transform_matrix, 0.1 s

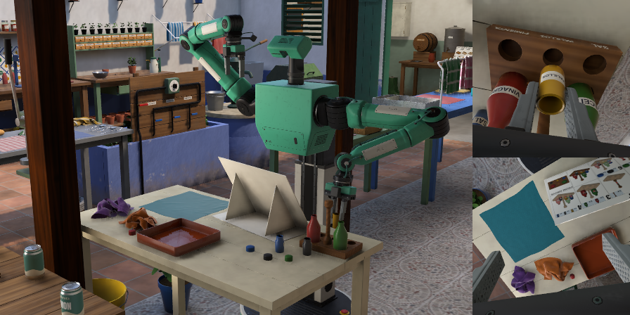R 304 -133 621, -4 0 -100, 30 96 -1, 110. L 334 425 118, 20 1 -98, -5 100 -1, 29. Base. Camera 2198 1655 887, -71 -67 -24, -68 73 -1
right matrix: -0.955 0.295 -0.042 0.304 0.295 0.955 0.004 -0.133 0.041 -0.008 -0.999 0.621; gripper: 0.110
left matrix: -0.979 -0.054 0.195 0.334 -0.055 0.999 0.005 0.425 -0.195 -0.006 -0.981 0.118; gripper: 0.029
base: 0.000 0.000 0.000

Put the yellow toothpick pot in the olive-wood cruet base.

right matrix: -0.955 0.295 -0.042 0.304 0.295 0.955 0.005 -0.133 0.041 -0.008 -0.999 0.621
left matrix: -0.979 -0.055 0.195 0.335 -0.055 0.998 0.005 0.425 -0.195 -0.006 -0.981 0.113; gripper: 0.019
